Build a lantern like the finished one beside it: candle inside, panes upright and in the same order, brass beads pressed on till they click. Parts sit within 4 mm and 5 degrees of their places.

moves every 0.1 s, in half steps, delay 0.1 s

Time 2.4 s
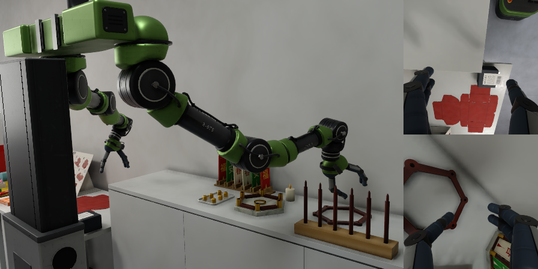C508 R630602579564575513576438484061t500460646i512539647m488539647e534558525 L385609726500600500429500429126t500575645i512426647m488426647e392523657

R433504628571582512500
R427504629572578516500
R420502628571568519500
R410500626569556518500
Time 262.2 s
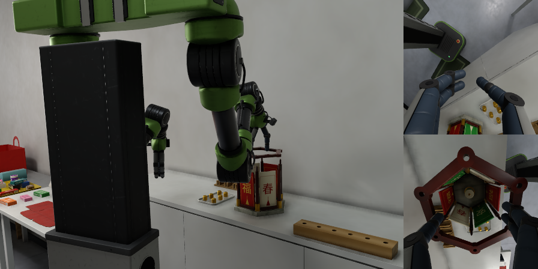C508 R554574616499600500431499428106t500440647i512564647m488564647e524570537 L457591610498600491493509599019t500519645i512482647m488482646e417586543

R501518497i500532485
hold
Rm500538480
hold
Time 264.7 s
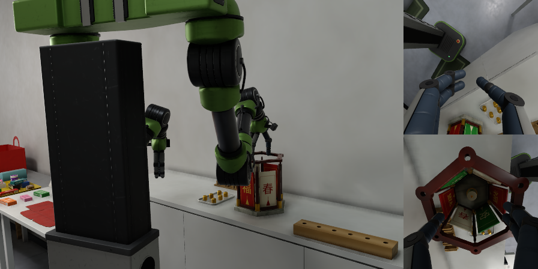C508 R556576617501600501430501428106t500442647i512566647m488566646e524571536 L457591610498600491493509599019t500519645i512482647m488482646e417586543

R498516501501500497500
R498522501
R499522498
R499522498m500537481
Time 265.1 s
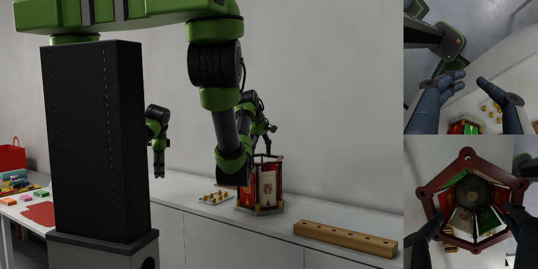C508 R556580617502600501430502428106t500442647i512566647m488566646e523572535 L457591610498600491493509599019t500519645i512482647m488482646e417586543

R499524498
R499524498
R499522498
Rm500536481
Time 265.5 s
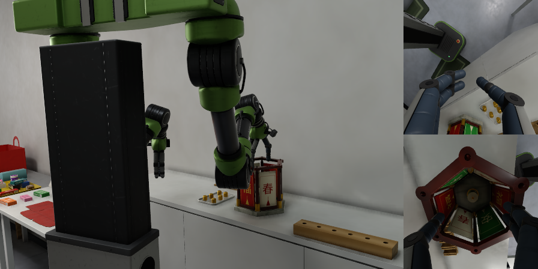C508 R556584617502600501430502428106t500442647i512566647m488566646e523573533 L457591610498600491493509599019t500519645i512482647m488482646e417586543

Ri500530486
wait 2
Rm500536482
hold
Rm500535482
Rt500460483
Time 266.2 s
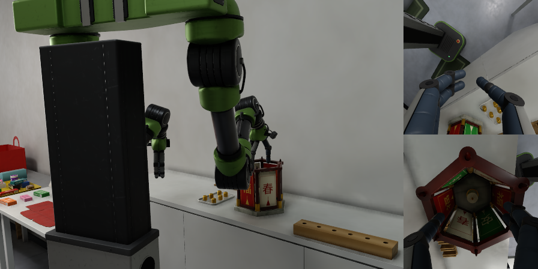C508 R556584617502600501430502428106t500443647i512566647m488566647e523573533 L457591610498600491493509599019t500519645i512482647m488482646e417586543

Ri500529486
hold
Rt500490496i500500498m500502497
Rt500496498i500491500m500492500
Rt500499498i500495500m500495500
Rt500503500i500493501m500493501
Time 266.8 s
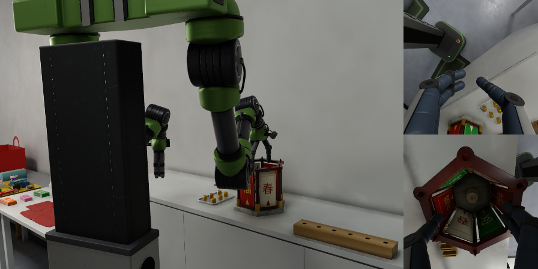C508 R556584617502600501430502428104t500440645i512560646m488561646e522574533 L457591610498600491493509599019t500519645i512482647m488482646e417586543

Rt500507501i500493501m500493501
Rt500526500i500479501m500479501
Rt500501500i500498500m500498500
Rt500494499
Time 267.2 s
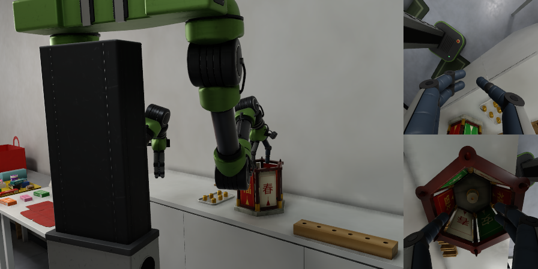C508 R556585617502600501430502428075t500455647i512548647m488548647e522574533 L457591610498600491493509599019t500519645i512482647m488482646e417586543

hold
hold
hold
hold
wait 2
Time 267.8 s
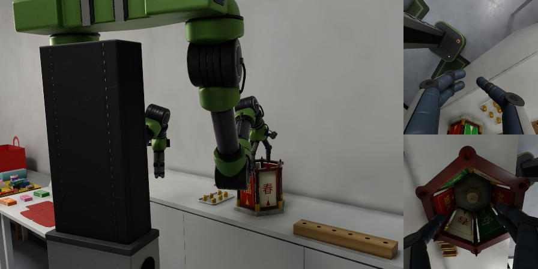C508 R556584617502600501430502428093t500444646i512554647m488555647e522574533 L457591610498600491493509599019t500519645i512482647m488482646e417586543

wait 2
R498478496t500508500i500492500m500492500
R498456496t500512500i500488500m500489500
R493440499499494498500t500512500i500488500m500489500
R479440502499486498500t500512500i500488500m500489500
R452448510502474499500t500512500i500488500m500488500
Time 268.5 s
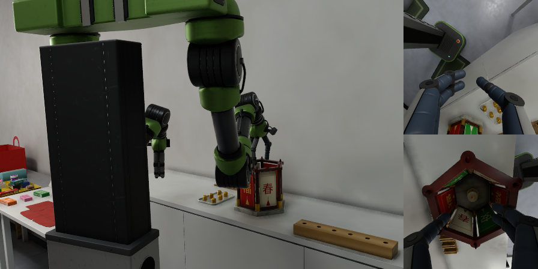C508 R555578617503600501431503427070t500456646i512543647m488544647e523572536 L457591610498600491493509599019t500519645i512482647m488482646e417586543

R420458519505462502500t500512500i500488500m500488500
R392472526508460507500t500512500i500488500m500488500
R378486532510466511500t500511500i500488500m500488500
R381508535511482513500t500506499i500496499m500495499
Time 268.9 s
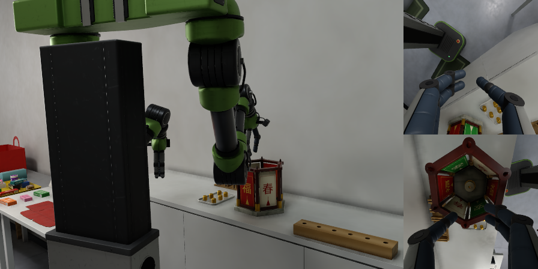C508 R543572621501600504446504416041t500471646i512529647m488530647e519571538 L457591610498600491493509599019t500519645i512482647m488482646e417586543

R394534538510500511500t500518494i500486496m500485496
R409568542506520508500t500505499i500496499m500496499
R420596546503536505500t500516494i500487496m500487496
R431618551496540500500t500493503i500503502m500503502
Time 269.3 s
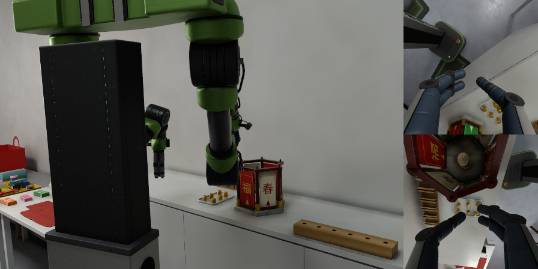C508 R527576627496600508447505415018t500484643i512519645m488519645e514572537 L457591610498600491493509599019t500519645i512482647m488482646e417586543

R444628554489538496500
R459632553484526494500
R474628548480514496500i500503501
R490610538481504502500
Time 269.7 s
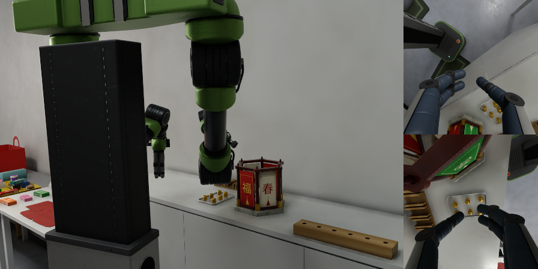C508 R517596636498600504431501428025t500478645i512520646m488521646e509570540 L457591610498600491493509599019t500519645i512482647m488482646e417586543

R500584527484498508500
R504550513
R504524505
hold
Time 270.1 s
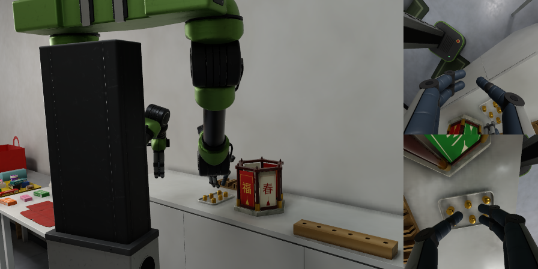C508 R516613642495600493430492429027t500477646i512521647m488522647e509565546 L457591610498600491493509599019t500519645i512482647m488482646e417586543

hold
hold
hold
hold
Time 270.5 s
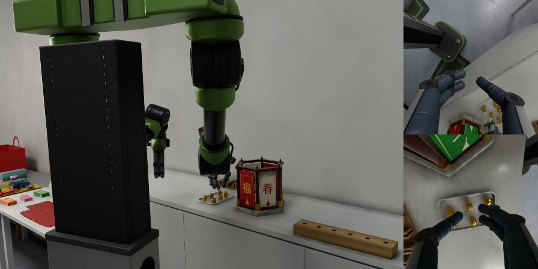C508 R516613642495600494431492429027t500477646i512521647m488522647e509565546 L457591610499600491493509599019t500519645i512482647m488482646e417586543

hold
R502516499
R503532501501498502500
R503546501
R502548499
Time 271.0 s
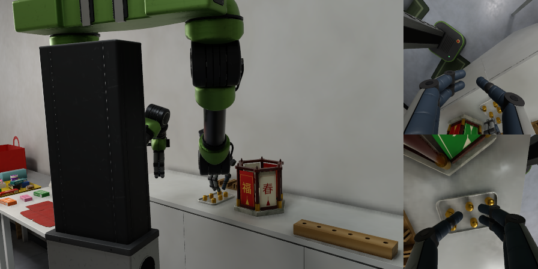C508 R517617642494600494431491428027t500477646i512521647m488522647e509565546 L457591610499600491493509599019t500519645i512482647m488482646e417586543

R502544499
R501534497
R501522497
hold
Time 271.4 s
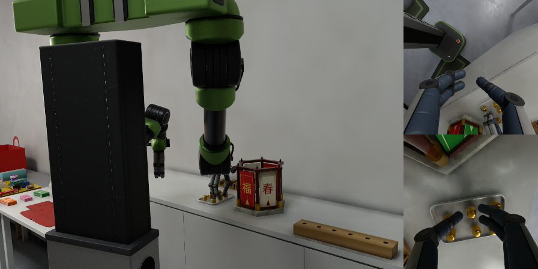C508 R517624642494600494431491428027t500477646i512521647m488522647e509565546 L457591610498600491493509599019t500519645i512482647m488482646e417586543

hold
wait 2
Rt500505500i500495500m500495500
hold
Rt500505500i500495500m500495500
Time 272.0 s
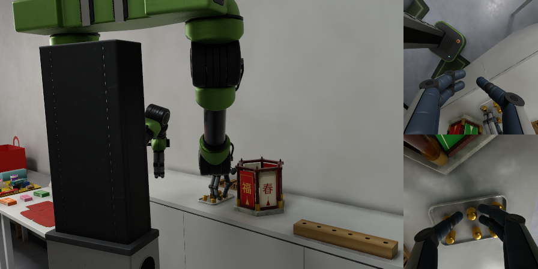C508 R517624642494600494431491428023t500479646i512519647m488520647e509565546 L457591610498600491493509599019t500519645i512482647m488482646e417586543

Rt500505500i500495500m500495500
Rt500505500i500495500m500495500
Rt500505500i500495500m500495500
Rt500501500i500497500m500495500
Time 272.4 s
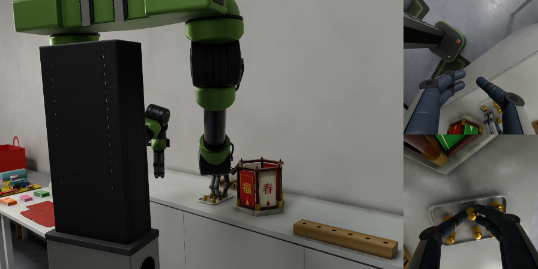C508 R517624642494600494431491428012t500485646i512514647m488514647e509565546 L457591610498600491493509599019t500519645i512482647m488482646e417586543

Rt500503499i500497499m500498499
Rt500508496i500494497m500495497
Rt500513494i500491496m500492496
Rt500514494i500490496m500491496
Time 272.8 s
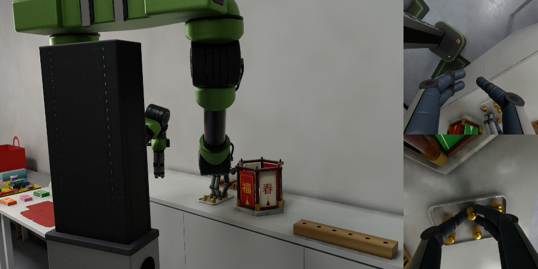C508 R517624642494600494431491428009t500486645i512513647m488512646e509565546 L457591610498600491493509599019t500519645i512482647m488482646e417586543

Rt500512495
R499490498
R499478498
R499462498
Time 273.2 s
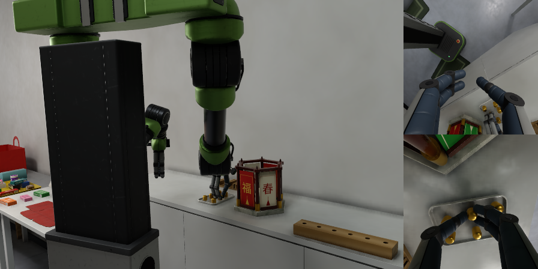C508 R517624642494600494431491428008t500487645i512513647m488512646e509565546 L457591610498600491493509599019t500519645i512482647m488482646e417586543

R501448497
R500450496
R500464496
hold
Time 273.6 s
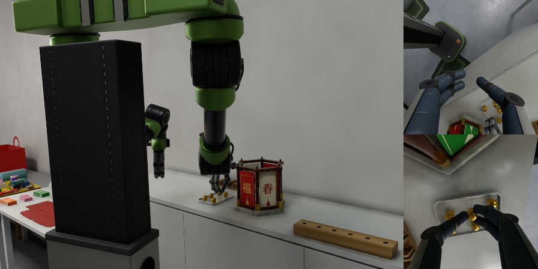C508 R517617642494600494431492428008t500487645i512513647m488512646e509565546 L457591610499600491493509599019t500519645i512482647m488482646e417586543

hold
hold
hold
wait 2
R503472501500502491500
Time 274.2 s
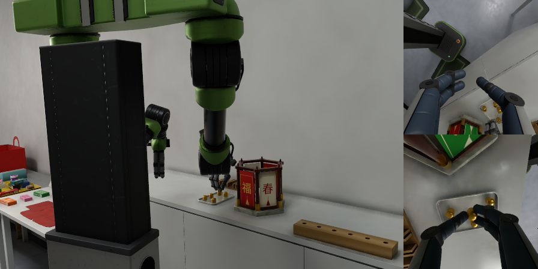C508 R517615642494600494431491428008t500487645i512513647m488512646e509565546 L457591610498600491493509599019t500519645i512482647m488482646e417586543

R507440505500504487500
R518402514504508489500
R536378518510512497500
R560368522512518506500
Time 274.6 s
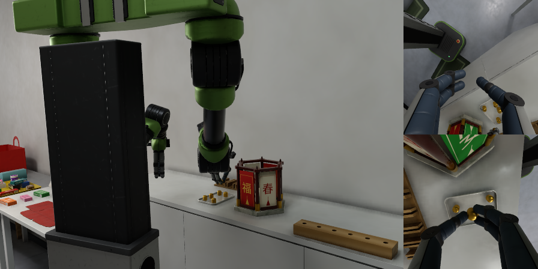C508 R519603644499600496428496430008t500487645i512513647m488512646e509563549 L457591610499600491493509599019t500519645i512482647m488482646e417586543

R583366520512522510500
R604376512507526510500
R617384503502530508500
R628398489497532504500
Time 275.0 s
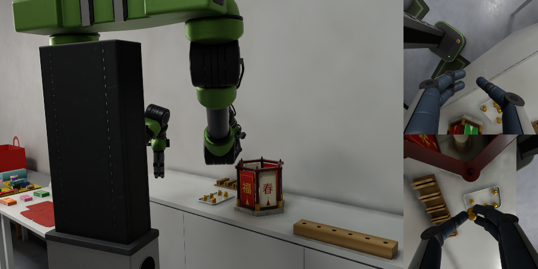C508 R532585647494600501421496439008t500487645i512513647m488512646e514559554 L457591610499600491493509599019t500519645i512482647m488482646e417586543

R631410477492534502500
R625430464491532500500
R611450455489530501500
R584482457490524503500
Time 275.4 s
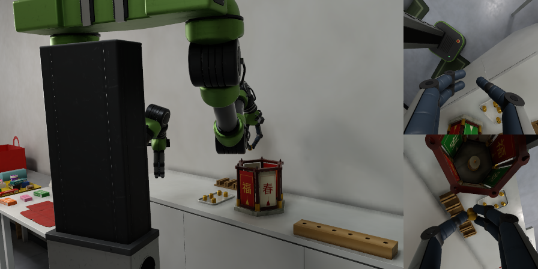C508 R554571643493600498410493456008t500487645i512513647m488512646e526550559 L457591610498600491493509599019t500519645i512482647m488482646e417586543

R555506467493518503500
R528530480
R511540490
R502534495
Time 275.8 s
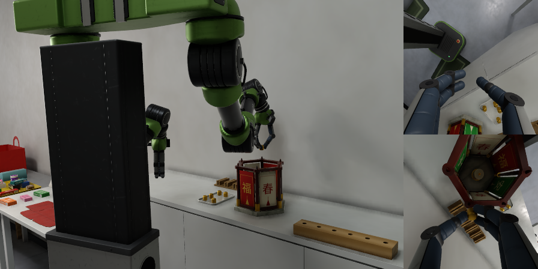C508 R562573639491599496407490464008t500487645i512513647m488512646e529551558 L457591610498600491493509599019t500519645i512482647m488482646e417586543

hold
Rt500511496i500489495m500491496
hold
hold
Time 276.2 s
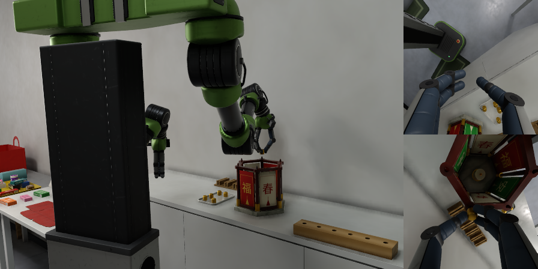C508 R562576639491599496407490464008t500487645i512512646m488512646e529552557 L457591610498600491493509599019t500519645i512482647m488482646e417586543

hold
hold
R498506496
R496512495501500502500
R496518495
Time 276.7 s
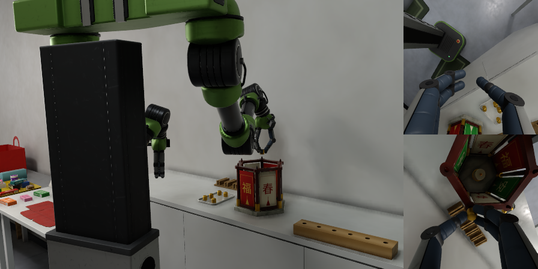C508 R562576639491599496407490464008t500487645i512512646m488512646e529552557 L457591610498600491493509599019t500519645i512482647m488482646e417586543

R498518496
R499518498
R499516498
hold
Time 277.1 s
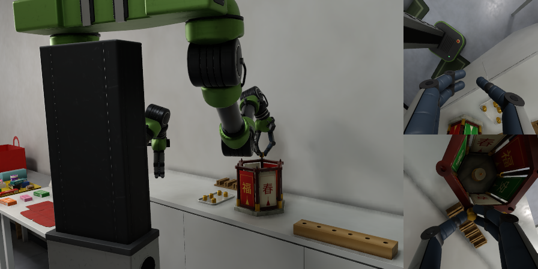C508 R561580639490599496407489464008t500487645i512512646m488512646e529553556 L457591610498600491493509599019t500519645i512482647m488482646e417586543

hold
hold
hold
Rt500506498i500495499m500496499
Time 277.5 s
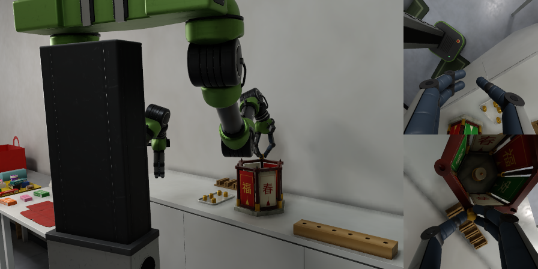C508 R561581639490599496407489464008t500487645i512512646m488512646e529553556 L457591610498600491493509599019t500519645i512482647m488482646e417586543

Rt500501500i500499500m500499500
Rt500498500i500501500m500501500
Rt500497500i500502500m500502500
Rt500496499i500504499m500504499
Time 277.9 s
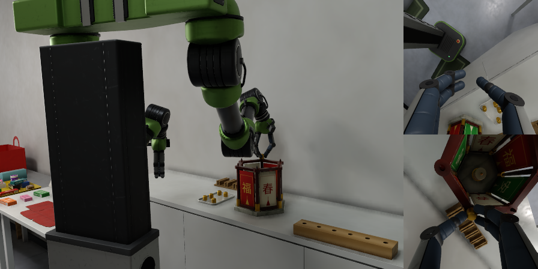C508 R561581639490599496407489464012t500484645i512514647m488513646e529553556 L457591610498600491493509599019t500519645i512482647m488482646e417586543

Rt500495500i500506500m500506500
Rm500506500
hold
R500490496501500497500t500498500
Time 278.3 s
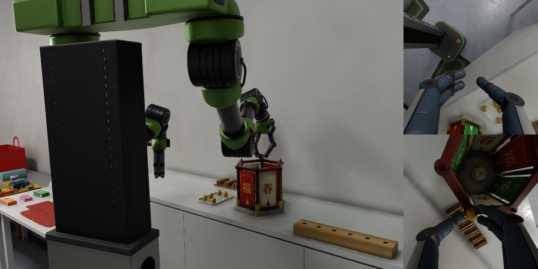C508 R561581639490599496407489464023t500480645i512519646m488520646e529553556 L457591610498600491493509599019t500519645i512482647m488482646e417586543

R498476496504500494500i500501500
R497466495506500488500
R496468495508500480500
R496476495507500479500
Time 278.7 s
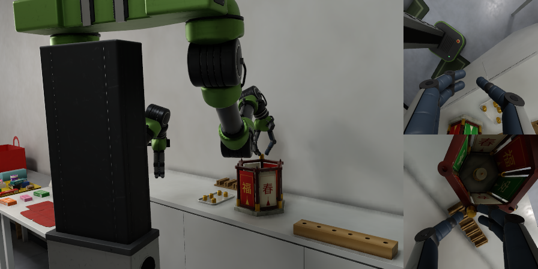C508 R561577638496600498407495464025t500478645i512520646m488520646e527554556 L457591610498600491493509599019t500519645i512482647m488482646e417586543

R496488495506500484500
hold
hold
R499498498
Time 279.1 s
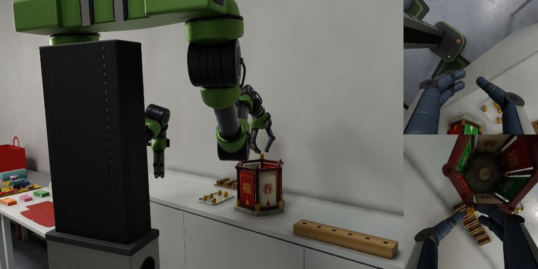C508 R561575638502600501407503464025t500478645i512520646m488520646e525556554 L457591610498600491493509599019t500519645i512482647m488482646e417586543

hold
hold
hold
Rt500514500i500486499m500486499
hold
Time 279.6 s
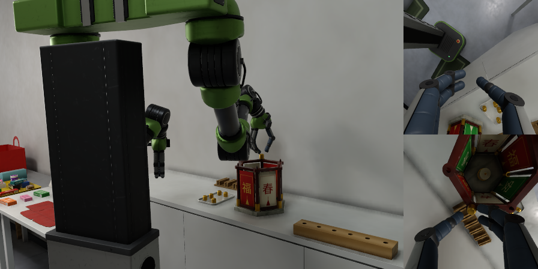C508 R561575638503600501407503464024t500479645i512520646m488520646e525556555 L457591610498600491493509599019t500519645i512482647m488482646e417586543

hold
hold
Rm500498500
hold
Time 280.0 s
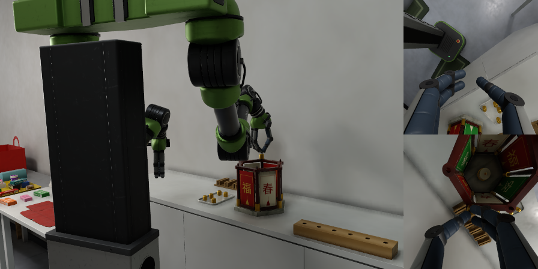C508 R561575638503600501407503464000t500492645i512506645m488506645e525556555 L457591610498600491493509599019t500519645i512482647m488482646e417586543

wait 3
R499508498
R499518498
R498526496502500499500
R498528496
R497532495
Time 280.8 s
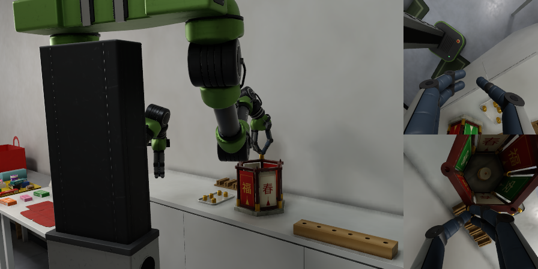C508 R561577639503600502407503464000t500492645i512505645m488505645e525557554 L457591610498600491493509599019t500519645i512482647m488482646e417586543

R497538495t500501499i500502502m500502502
R500538496t500503499i500503503m500503503
Rt500504499i500505504m500505504
Rt500506498i500507505m500507504
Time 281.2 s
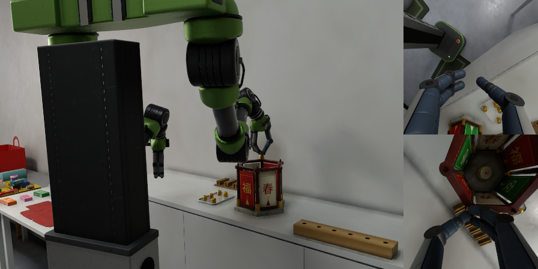C508 R560578638504600503407505464000t500491645i512504644m488504644e525557553 L457590609499600491493509599019t500519645i512482647m488482646e417586543

Rt500508498i500510506m500509505
hold
R500538496
R500530496
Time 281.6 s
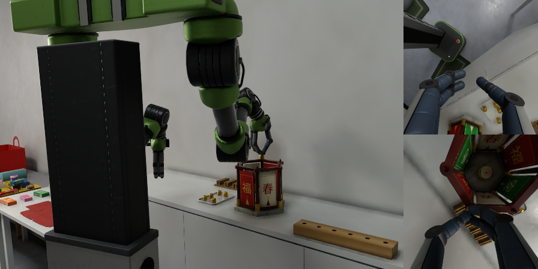C508 R560578638504600503407505464000t500492645i512505645m488505645e525557553 L457591609499600491493509599019t500519645i512482647m488482646e417586543

R501518497
R502502499
R502488499t500498500i500501500m500501500
R501476497t500495500i500501498m500500498
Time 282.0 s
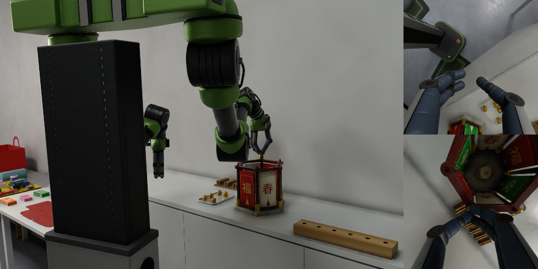C508 R561577639503600502407504464000t500496644i512507647m488507647e525556554 L457591610499600491493509599019t500519645i512482647m488482646e417586543

R500464496t500496501i500499497m500498497
R497460495t500499500
R497470493i500500501m500500501
Rt500501500
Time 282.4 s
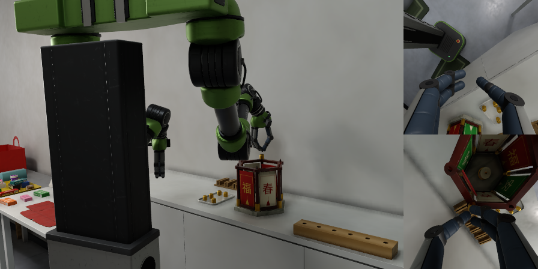C508 R561573639503600502407503464000t500492645i512506644m488505644e525555555 L457591610498600491493509599019t500519645i512482647m488482646e417586543

Ri500500501 L499500498
hold
hold
hold
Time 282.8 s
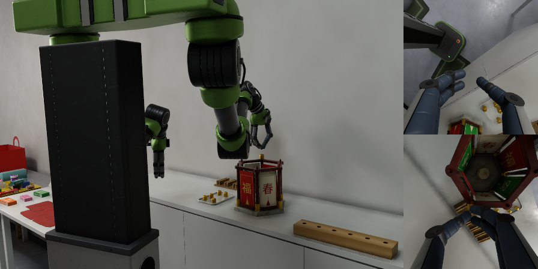C508 R561572638503600501407503464000t500492645i512507645m488506646e525555556 L457591610498600491493509599019t500519645i512482647m488482646e417586543

hold
hold
Rt500490501i500510501m500510501
Rt500487500i500517501m500512500
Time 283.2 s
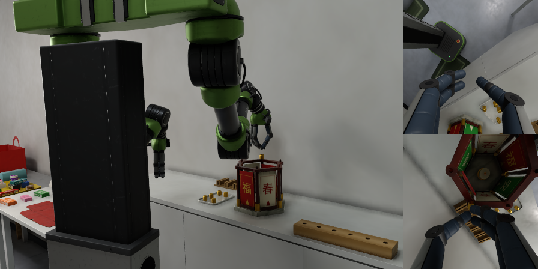C508 R561572638503600501407503464000t500492645i512507645m488506646e525555556 L457591610498600491493509599019t500519645i512482647m488482646e417586543

Rt500476500i500522501m500525500
Rt500473500i500525500m500529500
Rt500470500i500528500m500525501
Rt500472500i500526501m500527500
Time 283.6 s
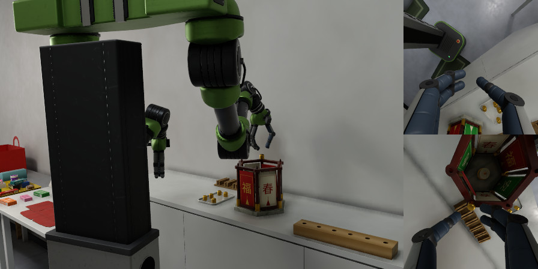C508 R561572638503600501407503464052t500464646i512533647m488534647e525555556 L457591610498600491493509599019t500519645i512482647m488482646e417586543

Rt500472500i500528500m500530500
Rt500475500i500525500m500529500
Rm500519499
hold
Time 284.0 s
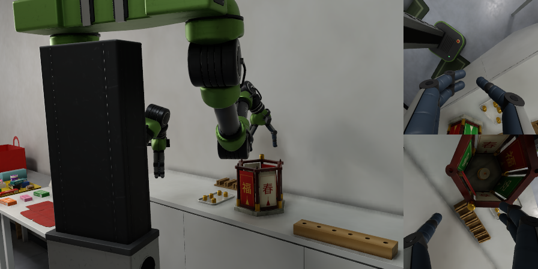C508 R561572638503600501407503464121t500430646i512567648m488569647e525555556 L457591610498600491493509599019t500519645i512482647m488482646e417586543

R495498498502498499500t500504499i500495499m500495499
R470496499505488497500t500511500i500490500m500488500
R440494496512478497500t500511499i500490499m500489499
R403496493520472504500t500511500i500490500m500489500
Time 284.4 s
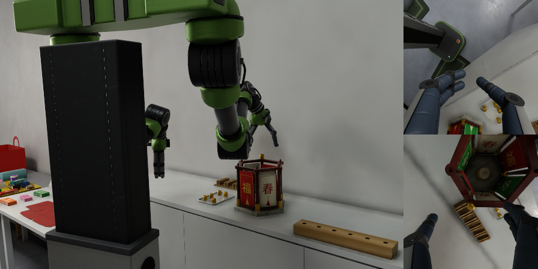C508 R560571639503600502407504462116t500432646i512564647m488566647e525556555 L457591610498600491493509599019t500519645i512482647m488482646e417586543

R378506492522472509500t500511500i500490500m500488500
R369526490519470511500t500512500i500489500m500488500
R372552489511470508500t500511500i500489500m500488500
R382580486499470498500t500511500i500489500m500488500
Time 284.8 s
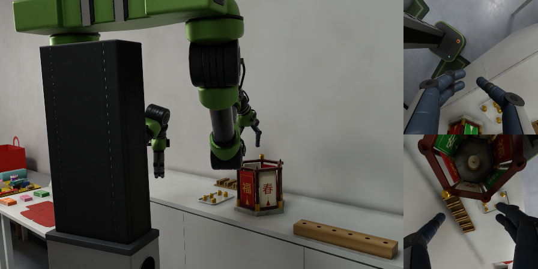C508 R542572639500599513414507449088t500446646i512552647m488551647e518563549 L457591610498600491493509599019t500519645i512482647m488482646e417586543

R390600484491470491500t500511500i500489500m500488500
R398616483482470486500t500511500i500488500m500488500
R404622480478470486500t500512500i500488500m500488500
R414626479476472492500t500512500i500488500m500488500
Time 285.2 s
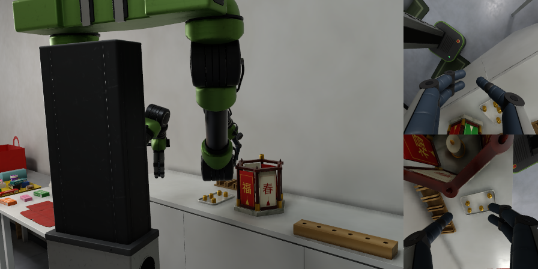C508 R522590636501600509426507433057t500461646i512536647m488536647e508570540 L457591610498600491493509599019t500519645i512482647m488482646e417586543

R427622478475476499500t500512500i500488500m500488500
R447604479480482510500t500506499i500495499m500495499
R468580480486488518500t500522492i500483495m500483495
R484548485t500506498i500495499m500496499
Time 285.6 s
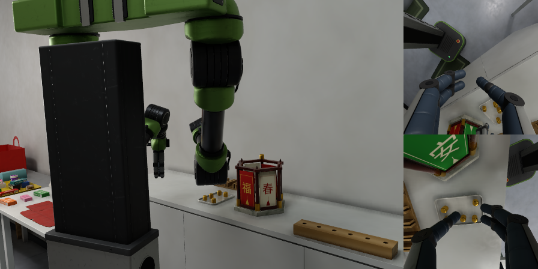C508 R510609633501600496435497424033t500474645i512525646m488524646e506571538 L457591610499600491493509599019t500519645i512482647m488482646e417586543

R496524491t500518493i500485495m500486496
R498506496500498504500t500493503i500505502m500505502
Rt500492504
Ri500508503m500508503
